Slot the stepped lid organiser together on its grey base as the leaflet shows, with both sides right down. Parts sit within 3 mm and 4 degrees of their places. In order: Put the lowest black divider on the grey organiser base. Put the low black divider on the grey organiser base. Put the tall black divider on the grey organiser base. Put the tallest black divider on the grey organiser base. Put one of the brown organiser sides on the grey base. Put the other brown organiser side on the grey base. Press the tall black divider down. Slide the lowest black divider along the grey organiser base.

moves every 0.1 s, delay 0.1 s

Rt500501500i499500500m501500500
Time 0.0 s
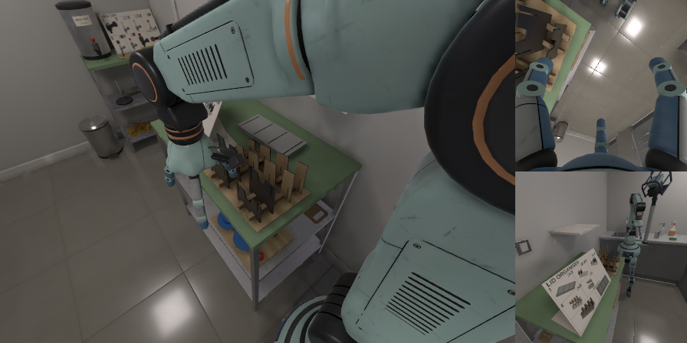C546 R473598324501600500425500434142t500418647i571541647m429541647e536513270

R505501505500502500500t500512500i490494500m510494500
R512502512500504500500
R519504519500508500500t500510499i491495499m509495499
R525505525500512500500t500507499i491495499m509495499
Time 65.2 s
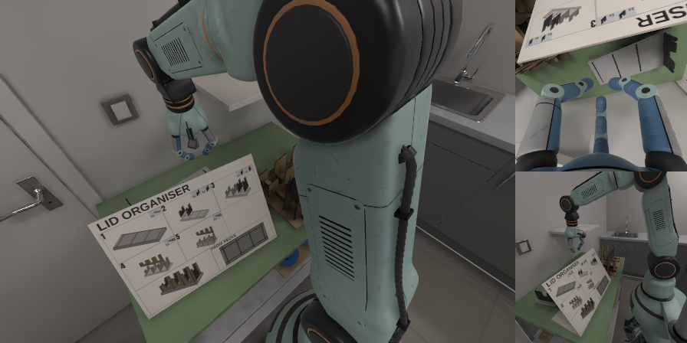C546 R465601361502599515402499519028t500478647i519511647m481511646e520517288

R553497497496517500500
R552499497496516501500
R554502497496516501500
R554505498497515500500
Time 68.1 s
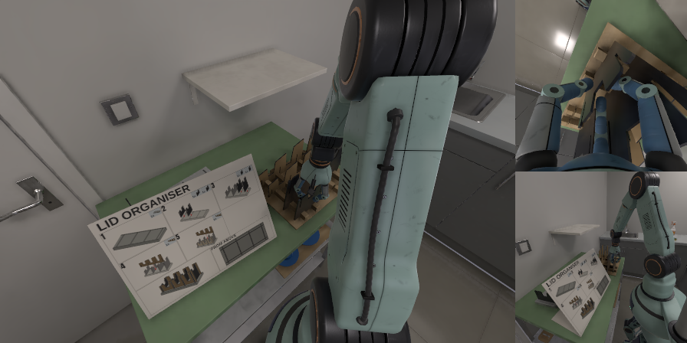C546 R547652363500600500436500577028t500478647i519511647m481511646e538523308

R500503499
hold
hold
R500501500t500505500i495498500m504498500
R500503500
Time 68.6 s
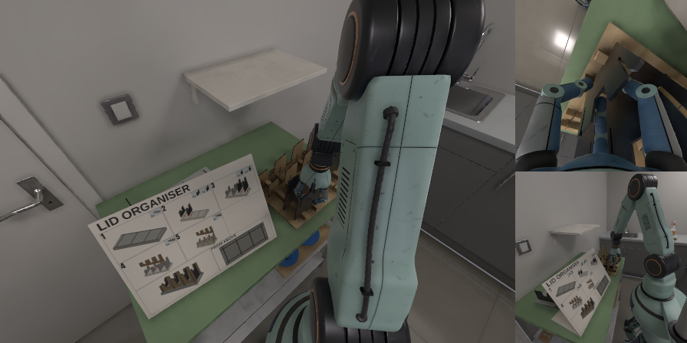C546 R547655363500600500436500577028t500478647i519511647m481511646e538523310

Rt500505500i495498500m504498500
Rt500505500i495497500m504497500
Rt500505500i495497500m504497500
Rt500505500i495497500m504497500
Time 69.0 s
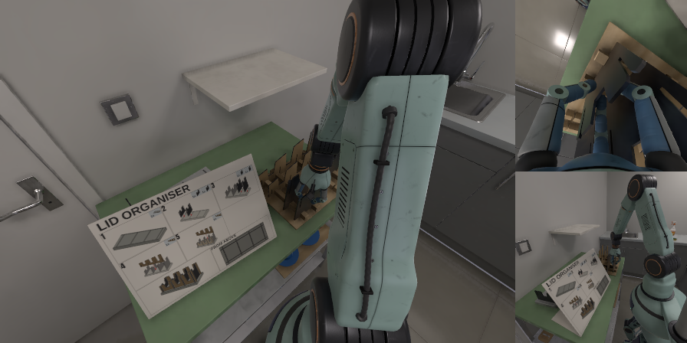C546 R547656363500600500436500577017t500484647i514508647m485509647e538524311

Rt500505500i495497500m504498500
Rt500505500i495497500m505498500
Rt500500499i499499500m505497500
Rt500499499i500499499m505497499
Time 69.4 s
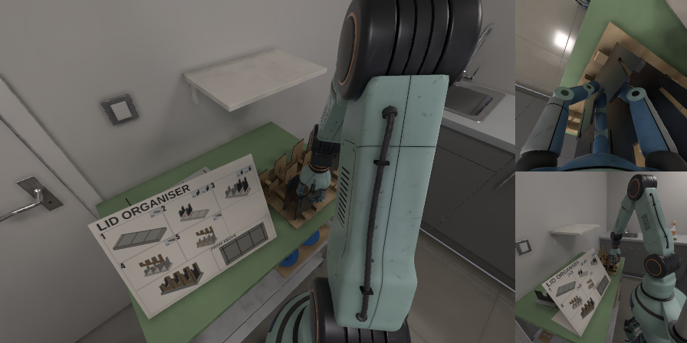C546 R547656363500600500436500577007t500489647i509506648m489507647e538524311

Rm505496499
Rt500509496i490493494m508494494
Rt500522489i475485482m522486482
R500498500t500532479i464479466m533480466
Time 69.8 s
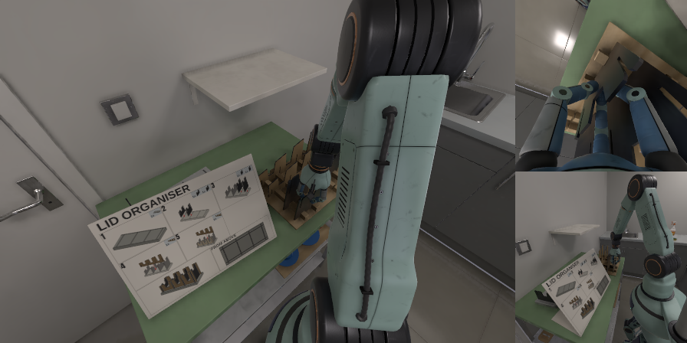C546 R547656363500600500436500577004t500488647i508505646m494504647e538524311

R500491500t500533476i464478462m535479462
R500483500
R500477500500499500500
R500471500m534479463
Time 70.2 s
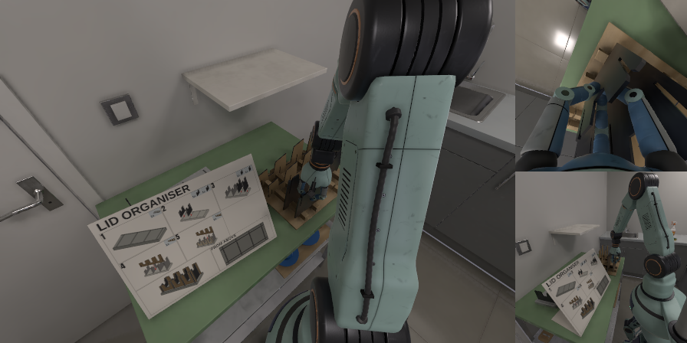C546 R547652362500600500436500577000t500491646i505504645m495504645e538522308

R498463500500497500500
R495455499500495500500
R491451497500493500500
R488449496500491500500
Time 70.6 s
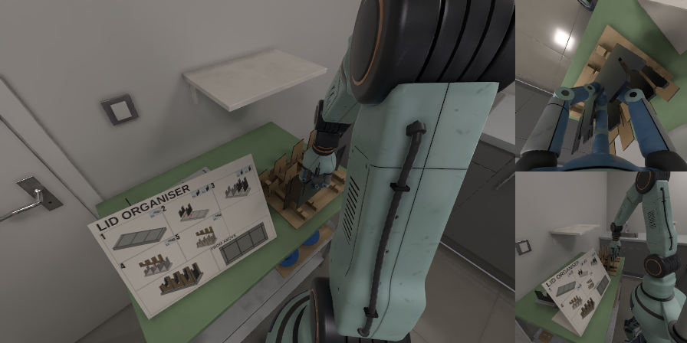C546 R546636362500600501433500574000t500491646i505504645m495504645e536517296

R482449495500490500500
R476450495500490500500
R471455495500489500500
R465457496500487500500
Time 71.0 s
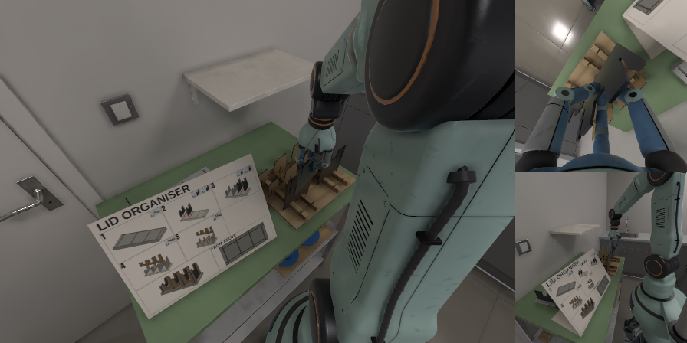C546 R539614360500600501423499564000t500491646i505504645m495504645e534514281

R460462496500487500500
R457467497500486501500
R453470498500485501500
R451473499500485501500
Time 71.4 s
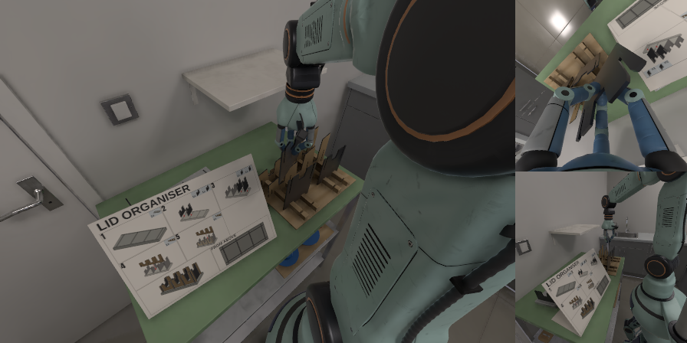C546 R522597358500600502412499548000t500491646i505504645m495504645e534513274

R449477500500485501500
R448481501500484501500
R445484503500483501500
R445488504501484501500
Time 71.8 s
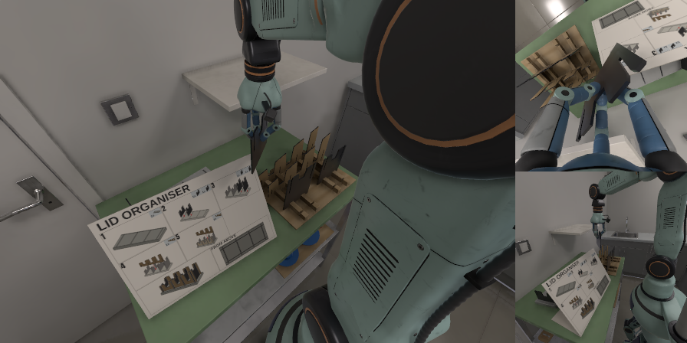C546 R501586358500600503404499526000t500491646i505504645m495504645e532513276

R446492505501484501500
R445495505500484501500
R444499506500484501500
R444503506501483501500
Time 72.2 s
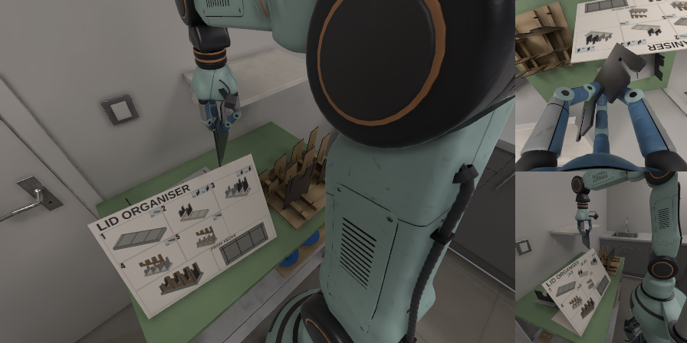C546 R477581360499600504400499502000t500491646i505504645m495504645e525515285

R445509507501483501500
R447514507501484501500
R449521507501485501500
R451527506501485501500
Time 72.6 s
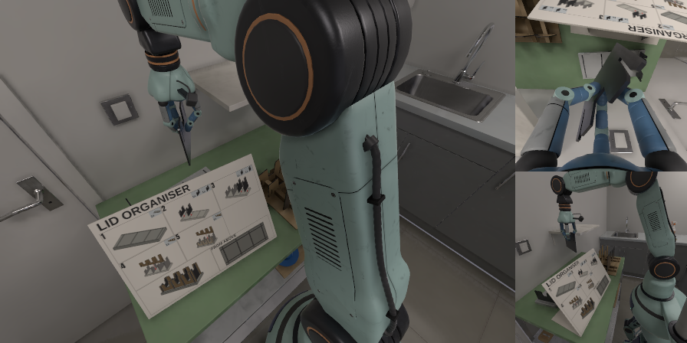C546 R454584363498600504402499478000t500491646i505504645m495504645e513521295

R455534505501485500500
R461539504501486500500
R467544503501486501500
R472548502501487501500
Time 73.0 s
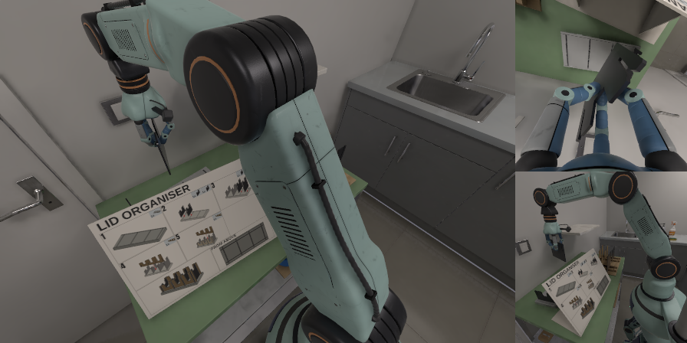C546 R434598365498600505410500457000t500491646i505504645m495504645e500530303

R477550500501488501500
R482553499501489501500
R487556498501490501500
R491555497501491501500
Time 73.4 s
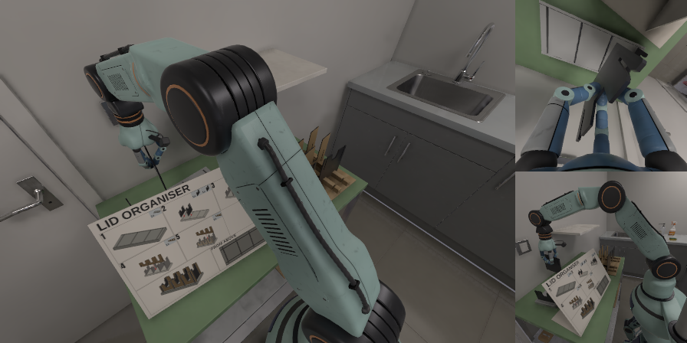C546 R424619365497600505419500441000t500491646i505504645m495504645e491537308

R494551496500492501500
R497545496500494500500
R499533498501496500500
R500523499
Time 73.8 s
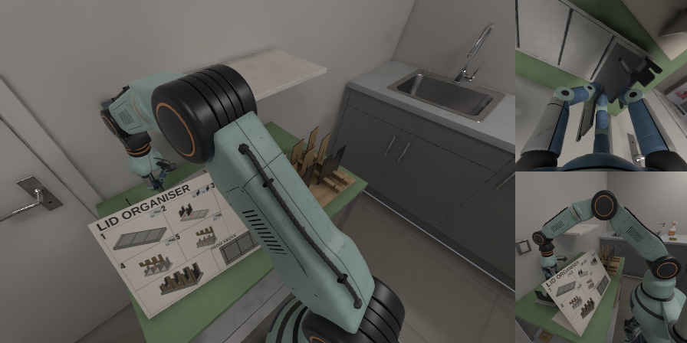C546 R421641363496600505427500432000t500491646i505504645m495504645e486544311

R501511499500499501500
hold
hold
R500500500
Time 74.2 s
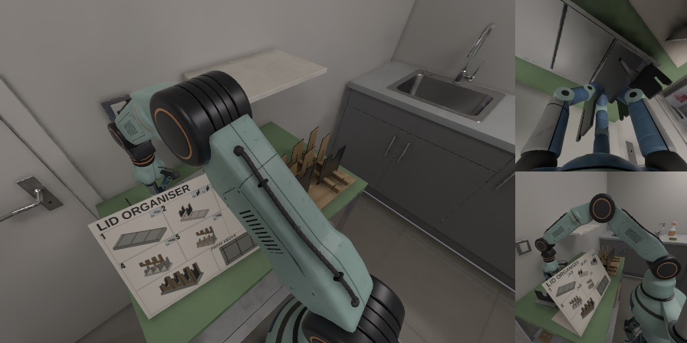C546 R421647363495600505429500430000t500491646i505504645m495504645e484545312

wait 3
R501505502500500499500
R502509503499499498500
R501510502
R500508501
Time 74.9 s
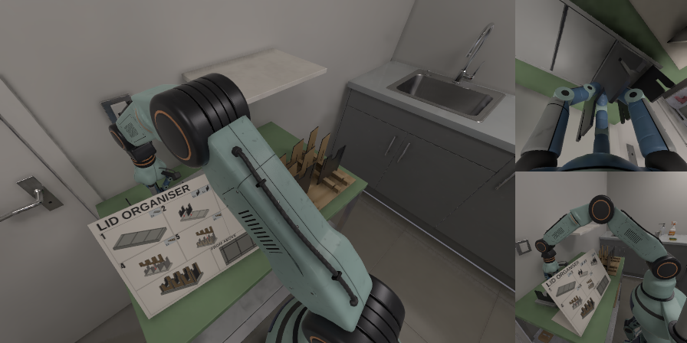C546 R421650364496600504429500430000t500491646i505504645m495504645e484547313

R502506499
R503504498
R501504499499500499500
R499506500498500498500
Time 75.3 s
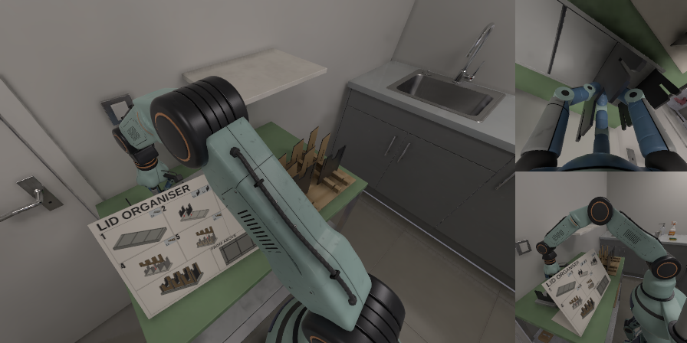C546 R422652364496600504429500429000t500491646i505504645m495504645e483548313

R497511502497500497500
R496512504497500496500
R498509503
hold
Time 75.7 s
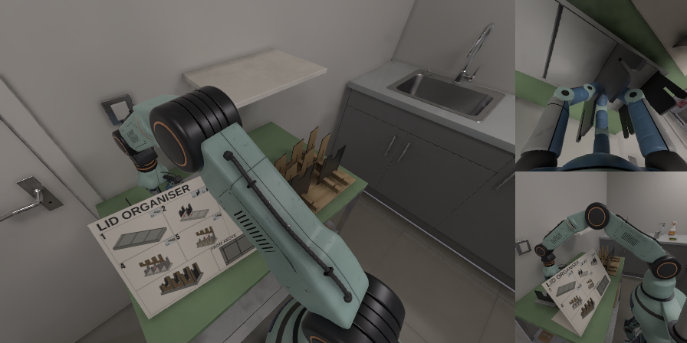C546 R421656364501600500429501429000t500491646i505504645m495504645e480553316

hold
R500501500t500517490i480487484m520487484
R500500500t500499500i499500500m501500500
Rt500498500i502501500m498501500
Rt500496500i503502500m497502500
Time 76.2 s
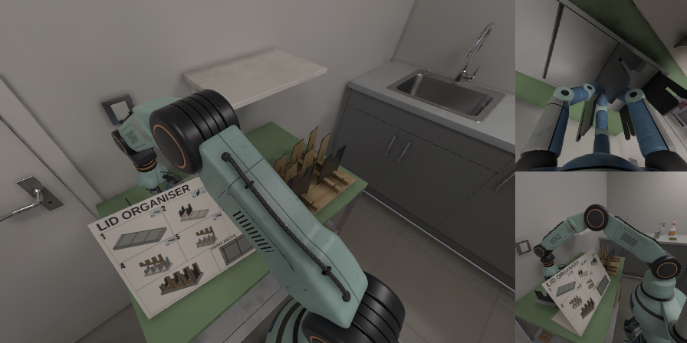C546 R421656364502600500429501429000t500490646i505505646m494505646e480554316

Rt500490500i509505500m491505500
R500498500t500487500i511505500m489505500
R500491500t500492500
R500483500t500498500i506502501m494502501
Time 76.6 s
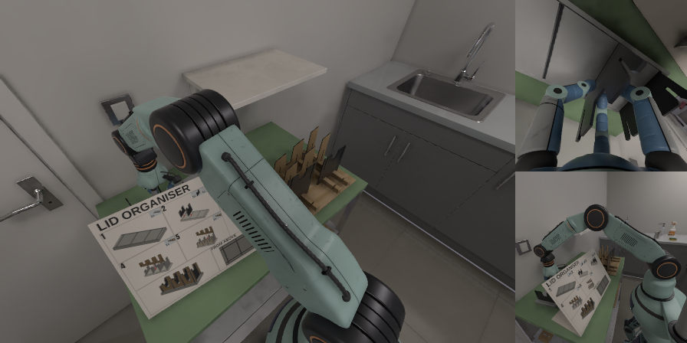C546 R421656364502600500429501429019t500480646i513509646m487509646e480554316

R500476500
R500472498
R502464494499501500500
R505457490499503500500
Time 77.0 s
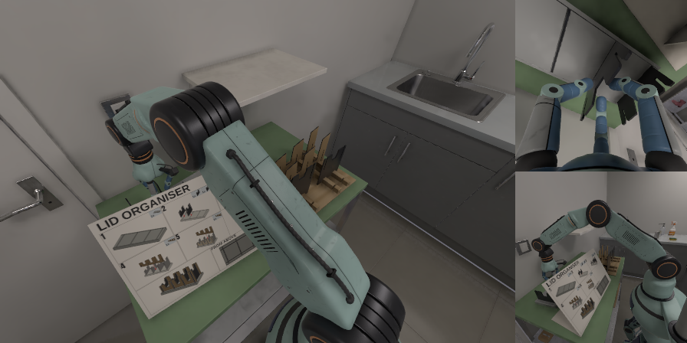C546 R421647364501600500429501429028t500478646i518511647m481511647e482549314

R510453486500505500500
R515453484500507500500
R523456484499510499500
R529459486499512499500
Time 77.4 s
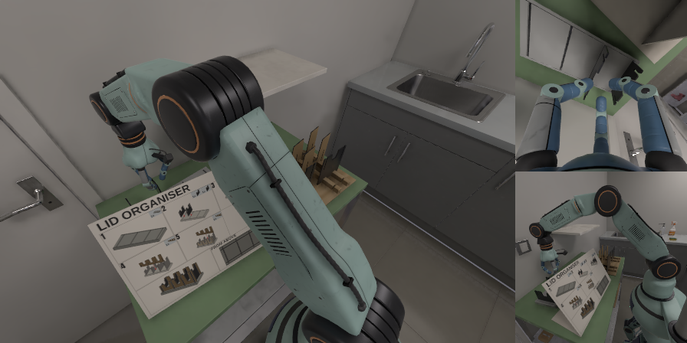C546 R425627359501600500424500435028t500478646i519511647m481511647e490538307

R535464490500513500500
R542467493500514500500
R546474498499515499500
R549478502499517499500
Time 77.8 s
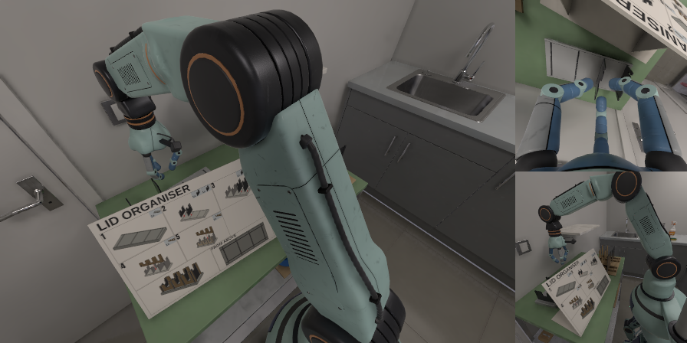C546 R440611354500600500413500451028t500478646i519511647m481511647e503526299

R549482506499518499500
R551485508500518500500
R551489511500518500500
R552491513500519499500
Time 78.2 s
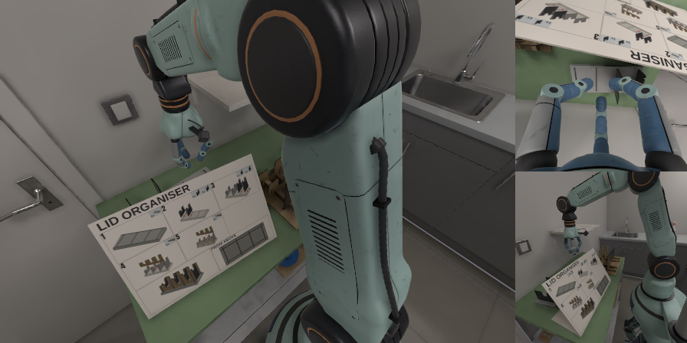C546 R462602356500600499403500475028t500478646i519511647m481511647e517519292

R549494514500518499500
R548496515500518499500
R549498517500519499500
R549499518500519499500
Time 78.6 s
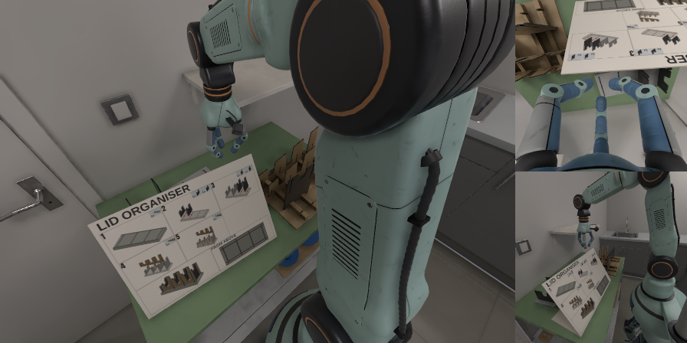C546 R484599362499600499400499503028t500478646i519511647m481511647e525516288

R548501518500518499500
R549502519500518499500
R549504521500518499500
R550505522500518499500
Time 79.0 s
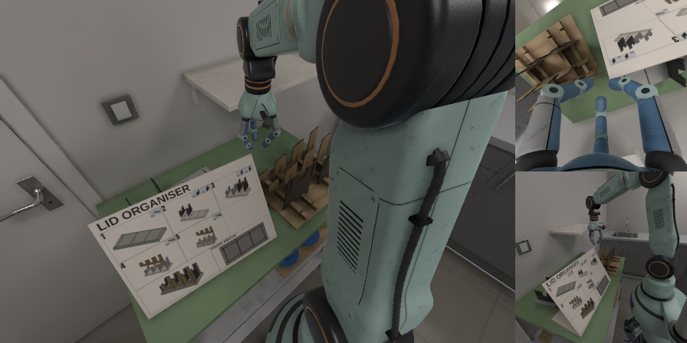C546 R505599369499600499405500531028t500478646i519511647m481511647e529516289

R549507522501517499500
R548508522501516499500
R547509522500515499500
R547511523500514499500
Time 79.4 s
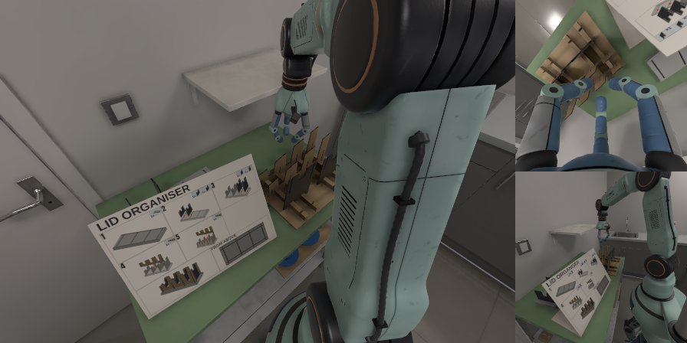C546 R527602379499600499416500555028t500478646i519511647m481511647e532517295

R547513523501513499500
R546515522501512499500
R545517522501510499500
R544519523501508499500
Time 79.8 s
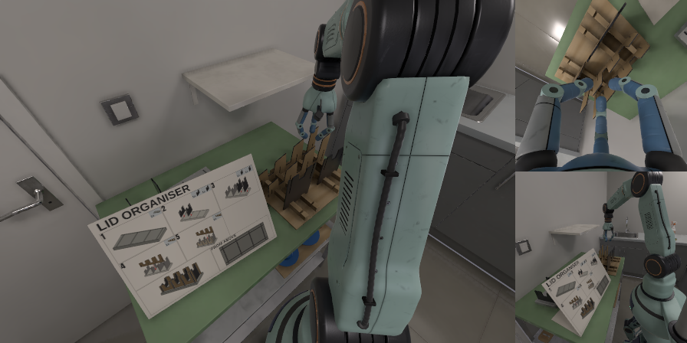C546 R547608389499600499429500570028t500478646i519511647m481511647e538521306

R543522523500506499500
R541524522
R535526519501501499500
R528526515
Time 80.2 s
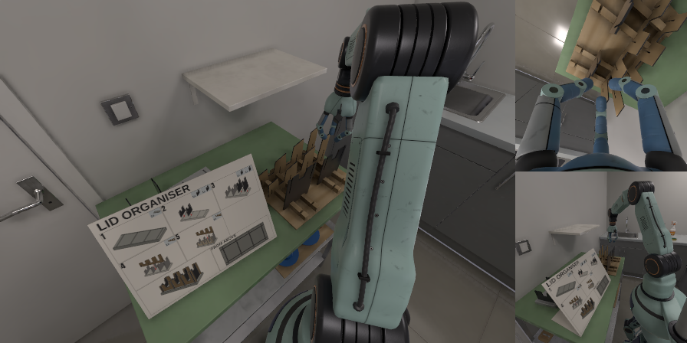C546 R566617398500600499436500577028t500478646i519511647m481511647e546529319

R517523509
R508518505
R503509502
hold
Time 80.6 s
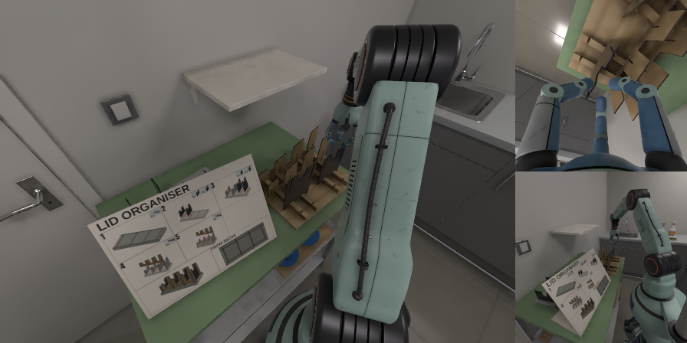C546 R575627403500600500436500577028t500478646i519511647m481511647e551534325

hold
hold
hold
R499508501
R498518501
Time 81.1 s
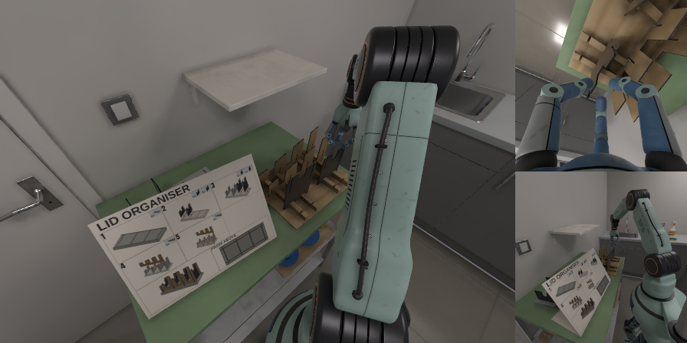C546 R575627403500600500436500577028t500478646i519511647m481511647e551535325

R498527502500500501500
R499531502
R500531501
R500529500
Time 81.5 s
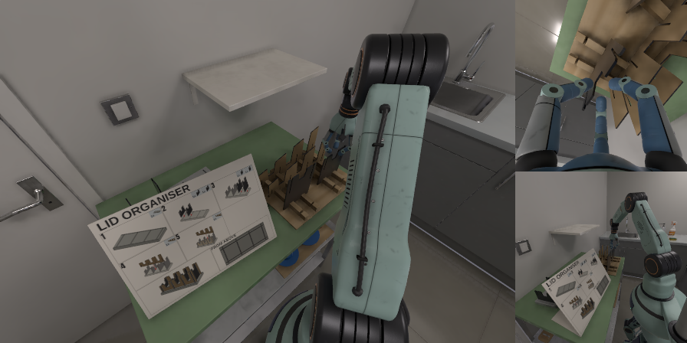C546 R574638404499600500436500577028t500478646i519511647m481511647e552538329

R500523498
R501515498
R501507499
hold
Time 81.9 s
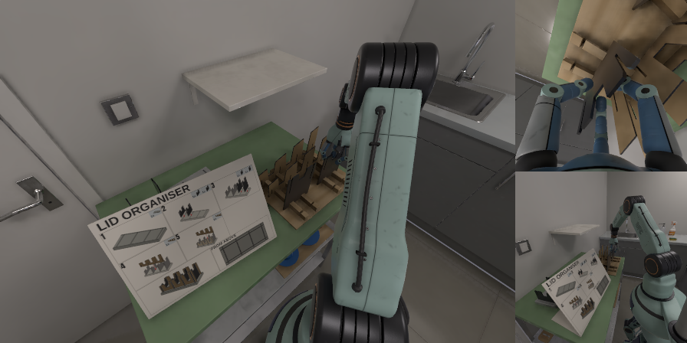C546 R575648404499600500436500577028t500478646i519511647m481511647e553541332

hold
hold
R500502500t500504500i496497500m504497500
R500503500
Rt500504500i495497500m505497500
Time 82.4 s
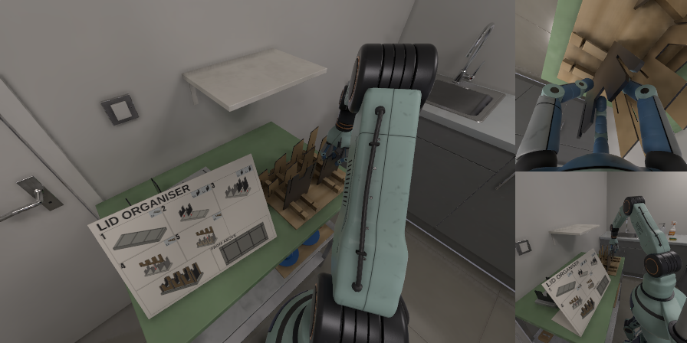C546 R575649404499600500436499577024t500480646i517510647m483510647e553541332

Rt500504500i495497500m505497500
Rt500504500i495497500m505497500
Rt500504501i495497500m505497500
Rt500504500i495497499m505497499
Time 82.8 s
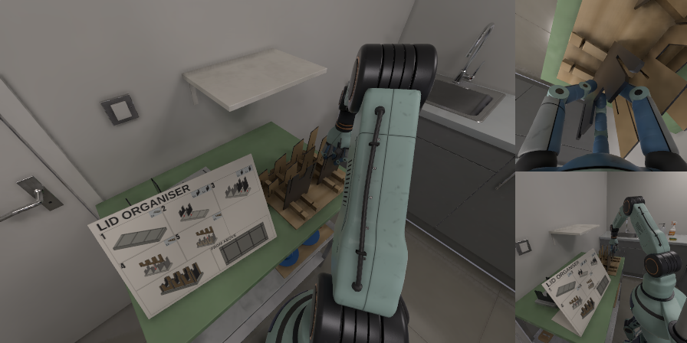C546 R575649404499600500436499577012t500485646i511507647m488506647e553542333

Rt500505500i495497500m505497500
Ri495497500m505497500
Rt500500499i500500499m505497500
Rt500513493i485491489m515491489
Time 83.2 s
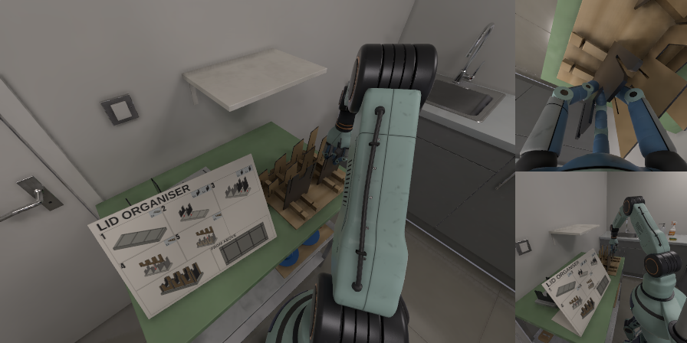C546 R575649404499600500436499577004t500487648i507505648m493505648e553542333

Rt500525484i471483474m528483474
Rt500534475i463479461m536479459
R500498500t500532476i464479462m535479461
R500491500t500531477i465479463
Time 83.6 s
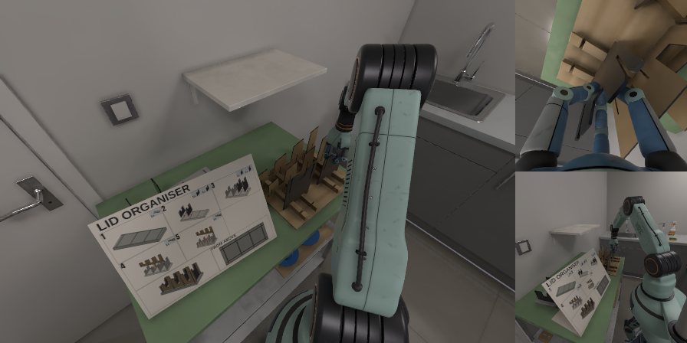C546 R575649403499600500436499577000t500490646i505504645m496503646e553542333

R500483500m534479462
R500477499
R499473497500499500500
R497467491500497500500
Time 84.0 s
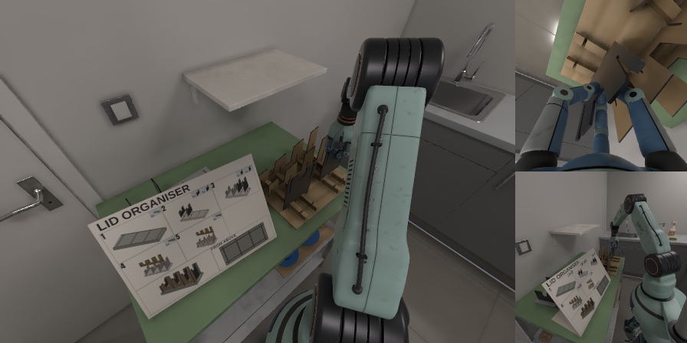C546 R575641403499600500436499577000t500490646i505504645m495503646e552539330

R494462482500495500500
R487462472500493500500
R481463466500492499500
R475466466499492499500
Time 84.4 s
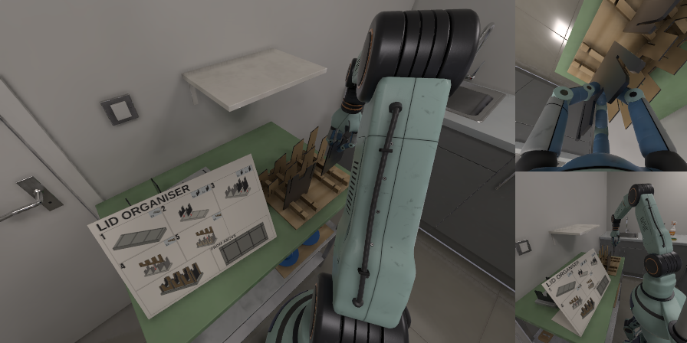C546 R570625394500600501429499571000t500490645i505504645m495503646e548530319

R469466467499491500500
R466467470499490500500
R464468472499489500500
R462469476500488500500
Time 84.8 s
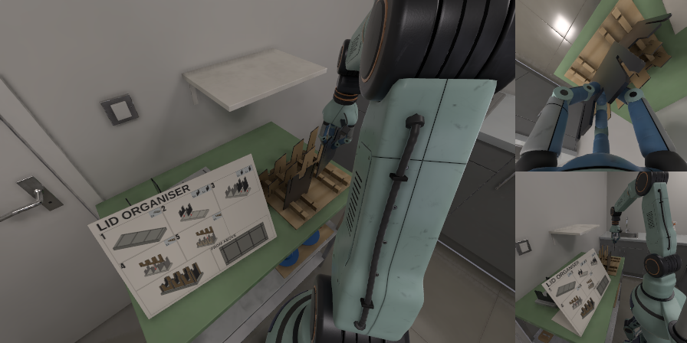C546 R557611380501600501420500560000t500490645i505504645m495503646e540519301

R460468478500487500500
R457468480499487500500
R456469482499487500500
R455470484500486501500
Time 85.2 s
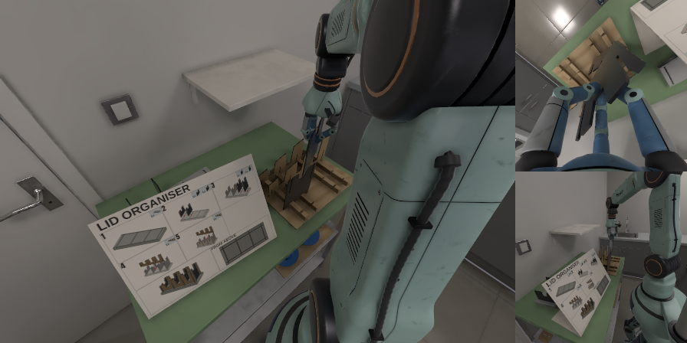C546 R540597371501600502410500544000t500490645i505504645m495503646e535515287

R454471486500486501500
R453473488500486500500
R452474491500486500500
R451475493500485501500
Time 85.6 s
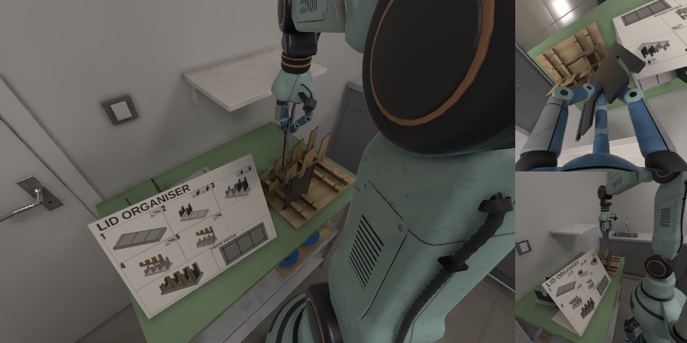C546 R520585365502600503403501524000t500490645i505504645m495503646e533513278

R449477494500485501500
R447479496500485501500
R447482498500485501500
R445487501500485501500
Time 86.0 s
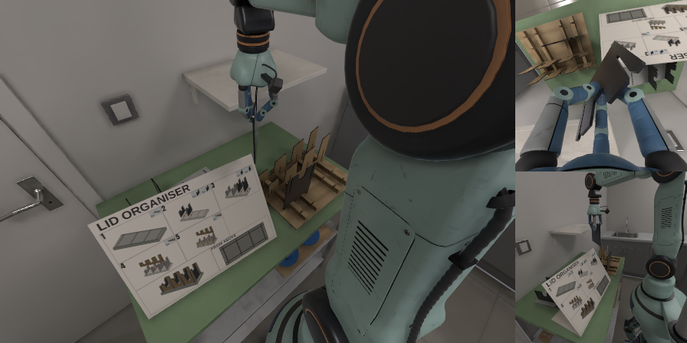C546 R498575362501600504400501503000t500490645i505504645m495503646e531514279

R444491503500485501500
R445498506500485501500
R446505508501485501500
R447514511501485501500
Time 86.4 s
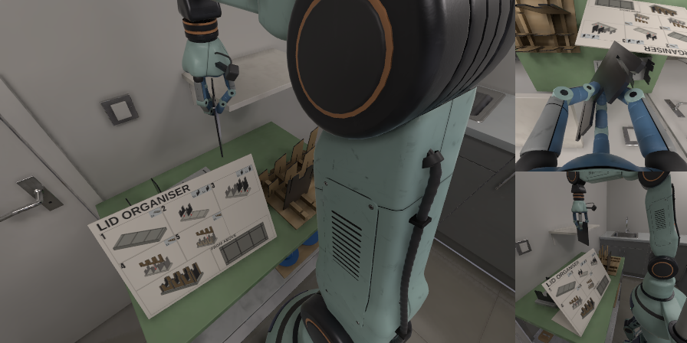C546 R474572364500600504402501480000t500490645i505504645m495503646e524516288

R450522513501486501500
R456530514501487501500
R462537515501487501500
R468544514500487501500
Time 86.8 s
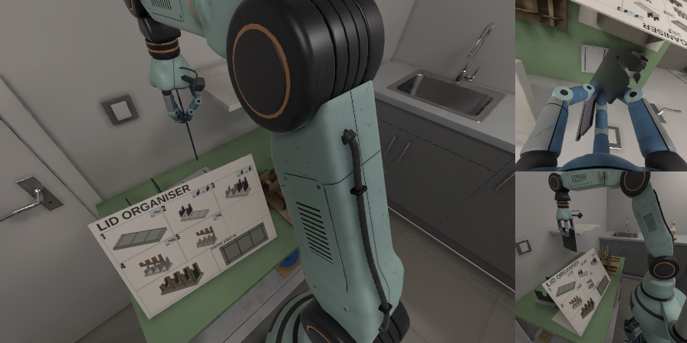C546 R454582369499600505408501460000t500490645i505504645m495503646e512522298

R474547514501488501500
R479550513501489501500
R484552512501490501500
R488553512501491501500
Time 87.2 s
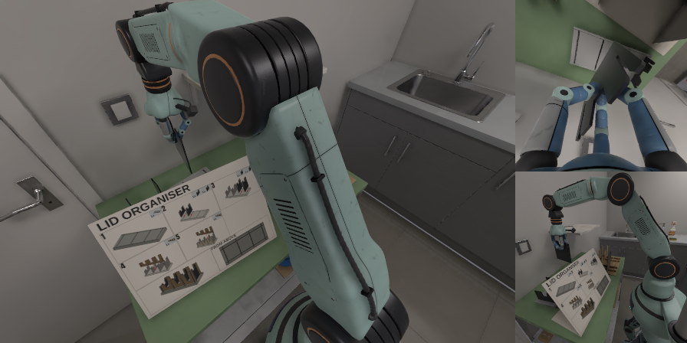C546 R443603375497600505417500444000t500490645i505504645m495503646e503530307

R491555510501491501500
R494555509501492501500
R496552507501493501500
R498545505500495501500
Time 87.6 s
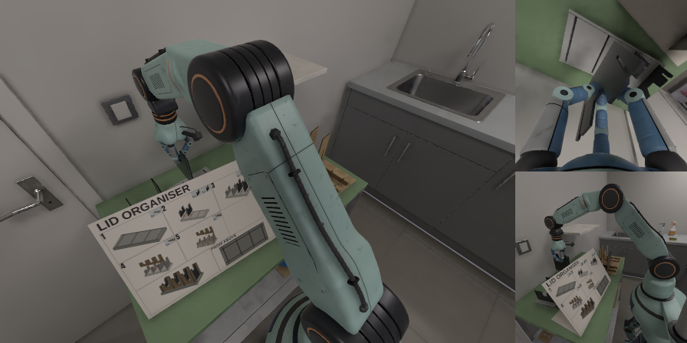C546 R439626379496600505425500434000t500490645i505504645m495503646e497537313

R499537503500496500500
R500526501501497500500
R500515500
R500506500
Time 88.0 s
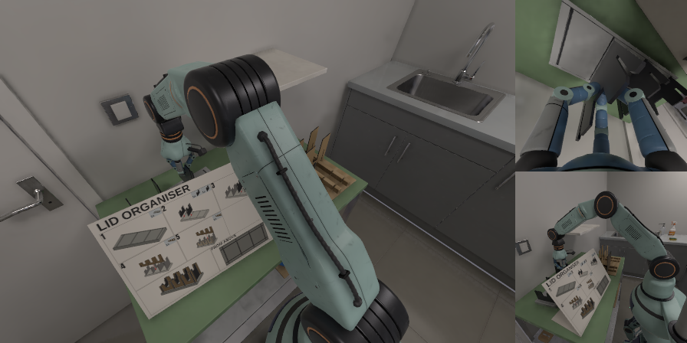C546 R439641380495600505429500430000t500490645i505504645m495503646e494542317

hold
hold
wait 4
R502504500499499501500
R503508501
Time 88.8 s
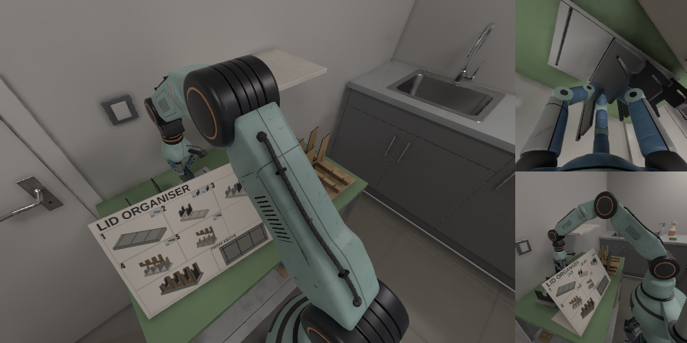C546 R439642380495600505429500430000t500490645i505504645m495503646e494542318

R502509501
R501508500
R501506499
R502504498499500500500
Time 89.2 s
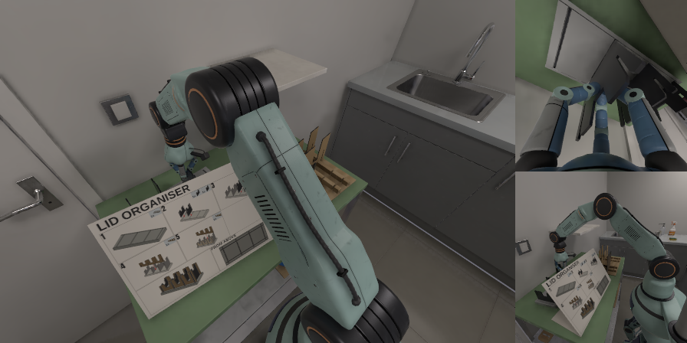C546 R439645380494600504429499429000t500490645i505504645m495503646e494543319

R501504499498500499500
R499506501498500498500
R496510504497500497500
R496512504497500496500
